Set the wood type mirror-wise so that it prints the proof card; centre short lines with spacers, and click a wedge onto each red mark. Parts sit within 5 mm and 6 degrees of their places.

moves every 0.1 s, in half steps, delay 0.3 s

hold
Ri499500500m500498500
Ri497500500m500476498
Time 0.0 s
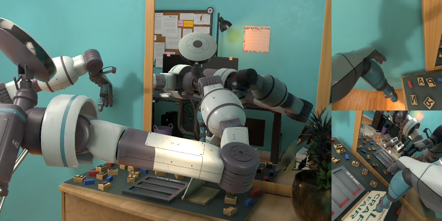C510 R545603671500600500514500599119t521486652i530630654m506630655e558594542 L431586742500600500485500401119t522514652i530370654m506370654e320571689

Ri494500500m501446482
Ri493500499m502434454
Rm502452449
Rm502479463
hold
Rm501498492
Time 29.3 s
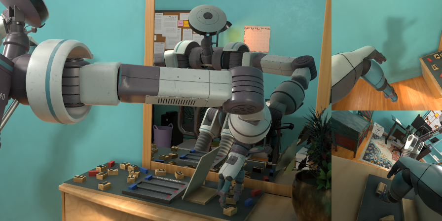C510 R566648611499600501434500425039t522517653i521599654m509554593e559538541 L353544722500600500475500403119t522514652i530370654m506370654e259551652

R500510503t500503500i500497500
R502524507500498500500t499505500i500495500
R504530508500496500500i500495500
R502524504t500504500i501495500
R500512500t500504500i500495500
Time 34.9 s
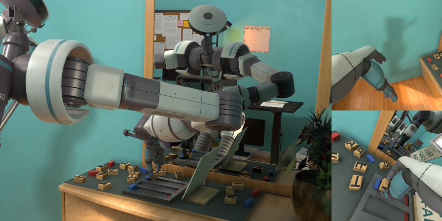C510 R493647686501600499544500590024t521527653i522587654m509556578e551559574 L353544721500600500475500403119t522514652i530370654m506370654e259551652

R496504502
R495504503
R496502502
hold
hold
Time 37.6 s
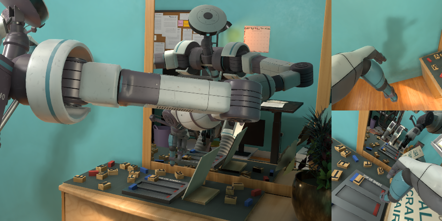C510 R519627672494600503537500593040t521517653i521599655m509554593e558546545 L353544721501600500475500403119t522514652i530370654m506370654e259551652

R586438484
R588440483500498503500
R592448484500496503500
R595460483500496503500
R594496485502494504500
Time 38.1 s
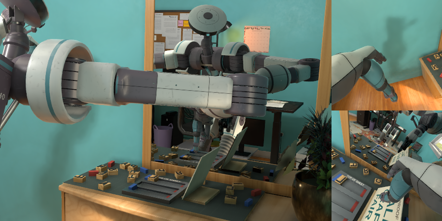C510 R540612668491600503535500594040t521517653i521599655m509554593e559540529 L353544721501600500475500403119t522514652i530370654m506370654e259551652

R587534487503492505500
R567572492502492507500
R542594498501492506500
R524604501502492504500
R516606502502494504500e502518530
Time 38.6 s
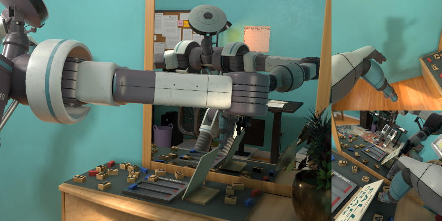C510 R564607664487599504530500595040t521517653i521599655m509554593e558538522 L353544721501600500475500403119t522514652i530370654m506370654e259551652

R514606501502494504500e503516538
R514600501503494502500
R510584500502496501500
R503562500
R500532500
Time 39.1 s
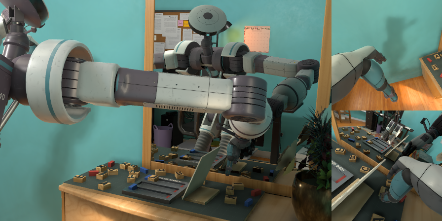C510 R572637664481598504522500597040t521517653i521599655m509554593e559542530 L353544721500600500475500403119t522514652i530370654m506370654e259551652

hold
R500500500
hold
R500504500t500502500i500498500
R502516504500496500500t500505500i500495500
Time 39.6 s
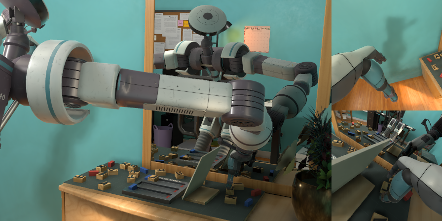C510 R573648664480598504521500598040t521517653i521599655m509554593e559546535 L353544721500600500475500403119t522514652i530370654m506370654e259551652

R502530507500494500500
R501528506t500505500i500495500
R499518502t500504500i501494500
Rt500504500i501494500
R501502498t500504500i501494500
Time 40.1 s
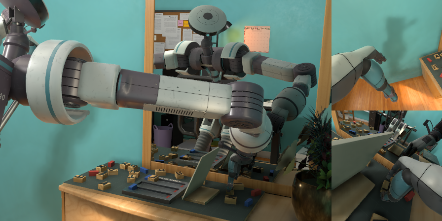C510 R573651665480598504519500598034t521520653i521595655m509554593e559548537 L353544721501600500475500403119t522514652i530370654m506370654e259551652

Rt500504500i500494500
R500502500t501500500i500499500
Rt501506499i501494499m500500499
R500500500t501513497i502487497m500499496
R500478500t501518496i502482496
R500450500i502483496m500500496
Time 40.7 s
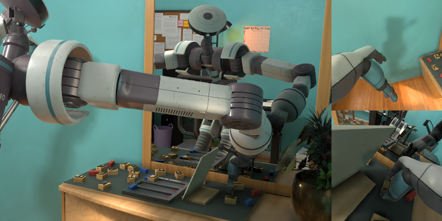C510 R573654665480598504519500598026t521525654i522588655m509554593e558549538 L353544721501600500475500403119t522514652i530370654m506370654e259551652

R500420500t501518497i502482496m500500496
R498400499i503482496m500500496
R498392499m500500496
R498390499
R496392502t502518496m500500496
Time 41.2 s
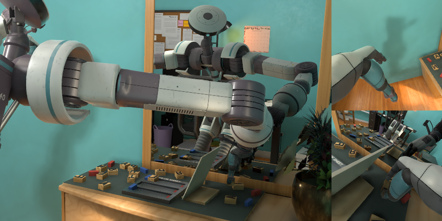C510 R573644665481598504519500598023t521527653i522586655m509554588e559546534 L353544721500600500475500403119t522514652i530370654m506370654e259551652

R492394501500502500500
R478396505500506500500m500500496
R461404507498508499500
R433434513497512495500m500501498
R411470519496518492500
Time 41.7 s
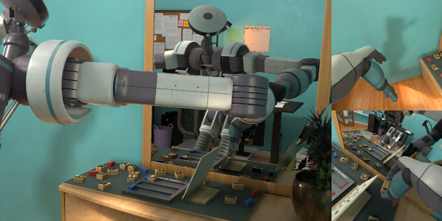C510 R571612665481598505520499598023t521527653i523586655m509554581e559540526 L353544721500600500475500403119t522514652i530370654m506370654e259551652

R402506524498516493500e504496521
R400532526500514497500
R403546525500510500500
R407556521499508502500
R410556523500506503500
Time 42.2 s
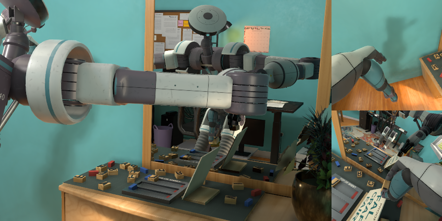C510 R551602669487599505533500594023t521527653i523586655m509555579e559538526 L353544721501600500475500403119t522514652i530370654m506370654e259551652

R413560523502504504500
R414562521502504504500
R416564522502504504500e496520556
R416564522502504504500
R417564524502502504500
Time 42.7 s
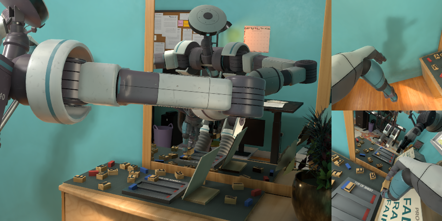C510 R526617676486599506539500592023t521527653i523586655m509555579e559542537 L353544721500600500475500403119t522514652i530370654m506370654e259551652

R420570521502502504500
R429572518
R456566511502502501500e489530540
R481556505
R496532499
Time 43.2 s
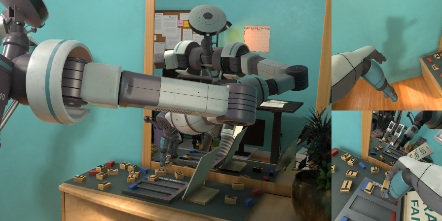C510 R506633681482598508542500591023t521527653i523586655m509555579e557550553 L353544721500600500475500403119t522514652i530370654m506370654e259551652

hold
hold
hold
R499500502
hold
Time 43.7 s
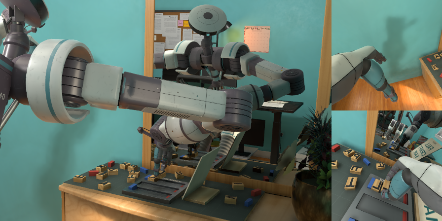C510 R500645683482598509543500590023t521527653i523586655m509555579e555555559 L353544721500600500475500403119t522514652i530370654m506370654e259551652

R500500503
hold
hold
Rt503518496m500501500
hold
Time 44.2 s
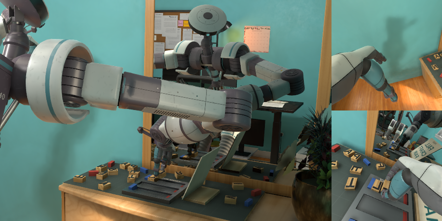C510 R499645683482598509543500590023t521527653i523586655m509555579e555556559 L353544721500600500475500403119t522514652i530370654m506370654e259551652

hold
R499512502500502500500
R500522503
R502526501
R500522500
R499516502
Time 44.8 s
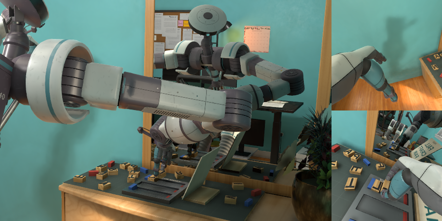C510 R499646683482598509543500590024t522527653i523586655m509556579e555556560 L353544721501600500475500403119t522514652i530370654m506370654e259551652

R497510500
R496506502
R495504503
R496502502
hold
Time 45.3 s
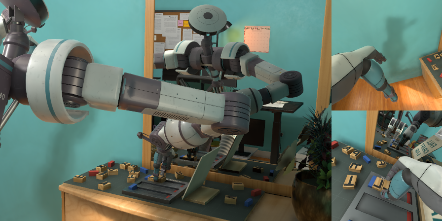C510 R499651683482598509544500590024t522527653i523586655m509556579e554558561 L353544721500600500475500403119t522514652i530370654m506370654e259551652

hold
R500502500t502509498i501491498
Rt500499500i500499500
Ri500501500
hold
Rt501500500i500501500
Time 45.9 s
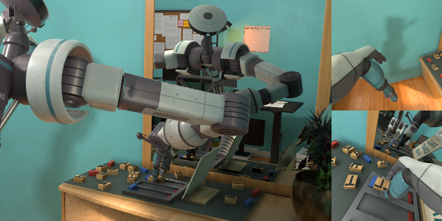C510 R499651684482598509543500590024t521527653i523586655m509556579e554559561 L353544721500600500475500403119t522514652i530370654m506370654e259551652

R500498500t500499500i500501500
Rt500496500i499505500m500500501
R499494502t500492500i499509500m500499506
R499478502t500492500i499510500m500498509
R494458508t500495500m500498509e502480507
R474452530500502497500t500499500i500503500m500500507
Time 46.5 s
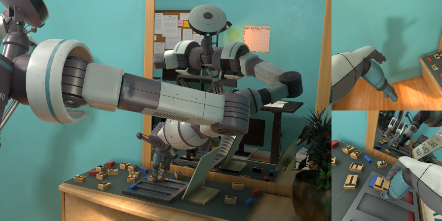C510 R498651684482598509544500590031t521522653i522591655m509556579e554559561 L353544721501600500475500403119t522514652i530370654m506370654e259551652

R451456555498504493500m500501505
R436474571497504490500
R432490579497504490500e459518606
R431498580497504490500e451516609
R431498580497504490500e444516609
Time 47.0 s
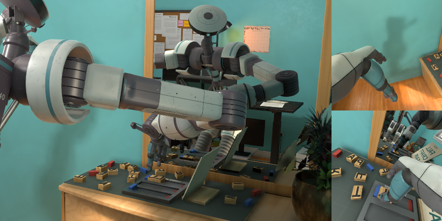C510 R493642690484598509545499589040t521517653i522599655m509554591e553557568 L353544721500600500475500403119t522514652i530370654m506370654e259551652

R429500579497506490500e438516607
R429500579499506489500e433514603
R429500579499504489500e427514598
R431502578497504490500e423512594
R432508579497506490500e418510591
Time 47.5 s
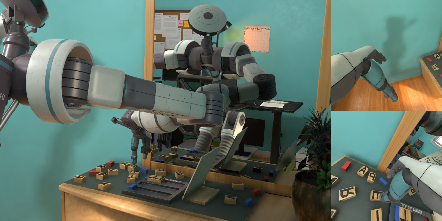C510 R473640714494600506549498587040t521517653i522599655m509555592e539562597 L353544721500600500475500403119t522514652i530370654m506370654e259551652

R437516573499506492500e417514579
R457528548501502493500e440518550
R480538522e467518522
R496530505
hold
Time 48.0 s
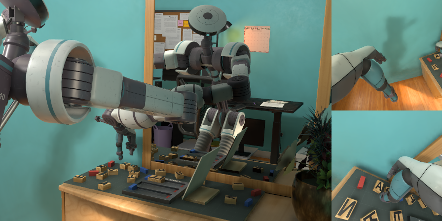C510 R455643734502600503553496585040t521517653i522599655m509555592e518565622 L353544722500600500475500403119t522514652i530370654m506370654e259551652

hold
hold
R500502500
hold
hold
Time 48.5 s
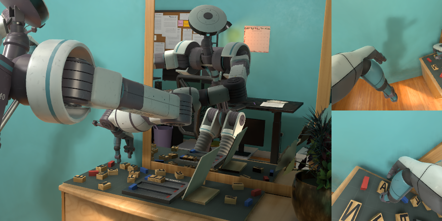C510 R454647735503600504552495585040t521517653i522599655m509555592e514567625 L353544721500600500475500403119t522514652i530370654m506370654e259551652

R501502498
hold
hold
hold
R503516502t500504500i500497500
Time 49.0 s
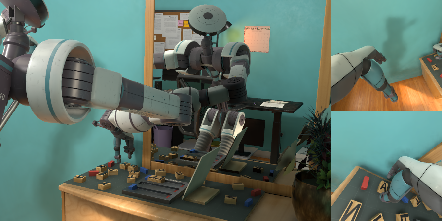C510 R454648735503600504552495585040t521517653i522599655m509555592e514568625 L353544721501600500475500403119t522514652i530370654m506370654e259551652

R505532504t500505500i500495500
R503530502t500505500
R502516501t500504500i500495500
Rt500504500i500494500
Rt500504500i500494500
R500500500t500504500i500494500
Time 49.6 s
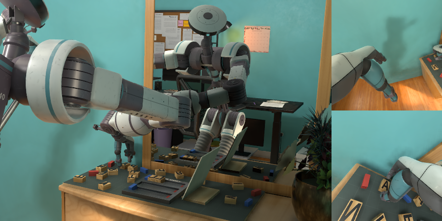C510 R455653736503600504552495585034t521521653i522595655m509555592e513570625 L353544721500600500475500403119t522514652i530370654m506370654e259551652

R500502500t500504500i501494500
R500504500t501500500i500498500
R500500500t501506499i501492499m500500499
R500480500t501513498i502486497m500499496
R502456497t501518496i503482495e513474500
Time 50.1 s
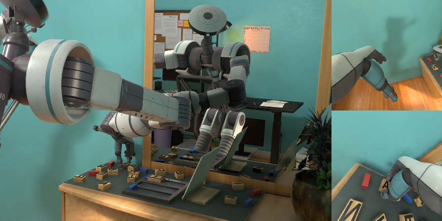C510 R455653736503600504552495585025t521526654i522588655m509555592e513571625 L353544721501600500475500403119t522514652i530370654m506370654e259551652

R519442479500498500500m500500496e535460485
R539440457t501520496i502482496m500500496e555464462
R557460438498496499500m500500496e566476443
R567482428m500500496e570484431
R571498424499496502500e572486422
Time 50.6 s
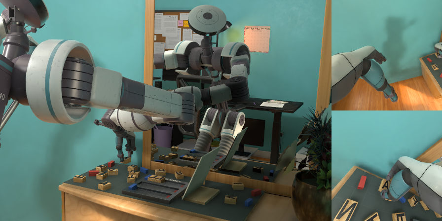C510 R458644733503600504551494586023t521527653i523586655m509554588e516566623 L352544722501600500475500403119t522514652i530370654m506370654e259551652

R571502424499496502500t502519496i503481495m500500496e568486418
R571500424499496502500e563486415
R569502422499496502500e558484414
R571502424m500501498e554484413
R570498425498496499500e549482409
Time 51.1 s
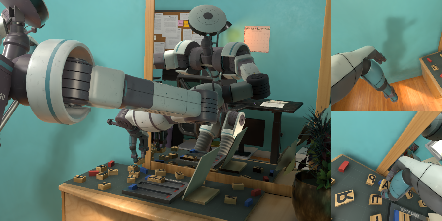C510 R476640713503600505548494587023t521527653i522586655m509554582e535561604 L353544722501600500475500403119t522514652i530370654m506370654e259551652

R571500424e546478406
R571500424499496502500
R568504424499496502500
R564506429500496500500
R545518449
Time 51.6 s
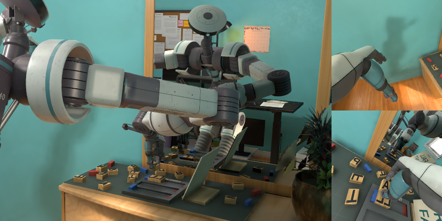C510 R495641692504600505546494589023t521527653i522586655m509555579e549556580 L353544721501600500475500403119t522514652i530370654m506370654e259551652

R526526474
R510520490
R504508498
hold
hold
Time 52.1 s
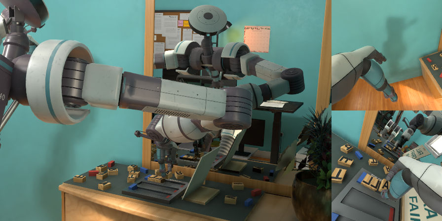C510 R507645678503600505543494590023t521527653i522586655m509555579e555554560 L353544721501600500475500403119t522514652i530370654m506370654e259551652

R500500500
hold
R500506503
R499516504499502502500
R499522504e496502515
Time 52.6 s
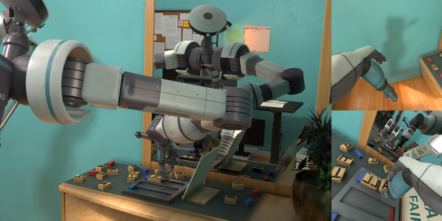C510 R508645678503600505543494590023t521527653i522586655m509555579e555554560 L353544721501600500475500403119t522514652i530370654m506370654e259551652

R500522503
R499516502
R497516500
R496510502
R496506502
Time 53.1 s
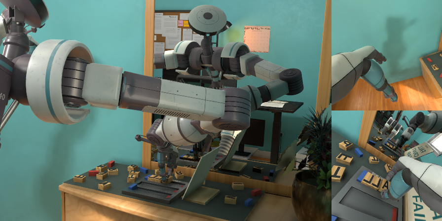C510 R508649679503600504544495590023t521527653i522586655m509555579e555555562 L353544721500600500475500403119t522514652i530370654m506370654e259551652

R496502502
hold
hold
Rt503519496m500501499
hold
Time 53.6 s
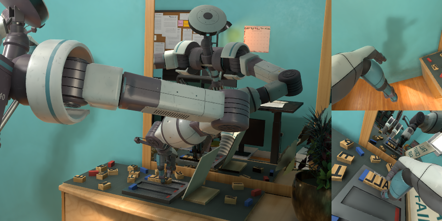C510 R507651680503600504544495590023t521527653i522586655m509555579e554556563 L353544721500600500475500403119t522514652i530370654m506370654e259551652

R498498499
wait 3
Rt501510498i501490498
R500502500t500499500i500499500
Ri500501500
R500500500
R500498500t501500500i500501500
Rt500499500
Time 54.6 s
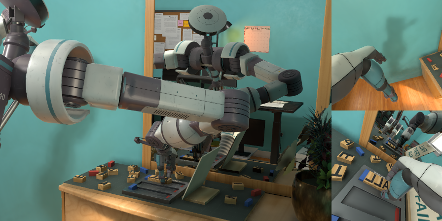C510 R507651680503600504544495590026t521526653i522587655m509556578e554557563 L353544721500600500475500403119t522514652i530370654m506370654e259551652

R500498500t500495500i499505500m500500501
R500494500t500492500i499509499m500499506
R499476502500502500500t500491500i499510499m500499507
R498456512502510501500t500495500m500500507
R491450544502532507500t500499500m500500507
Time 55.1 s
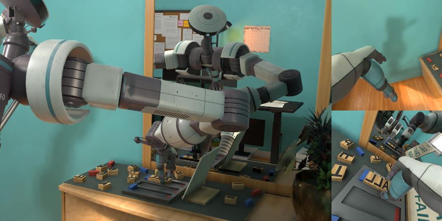C510 R506651680503600504544495590031t521522653i522591655m509556579e554556563 L353544721501600500475500403119t522514652i530370654m506370654e259551652

R485458577504554514500m499500506e473510588
R481478598506568515500m499499505e458522614
R479494606510574513500m500499503e443534626
R478508605513576513500e432544625
R478516595513572510500e428548614
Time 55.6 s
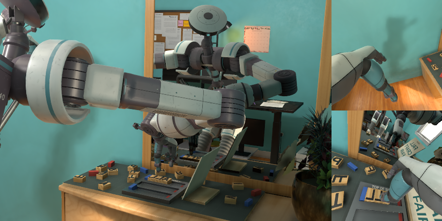C510 R505641688498600506563496577040t521517653i521600654m509555590e552556571 L353544721500600500475500403119t522514652i530370654m506370654e259551652

R485530564509550505500e441542581
R491540531506524499500e463534540
R498528512504510498500e482518516
hold
R500502500
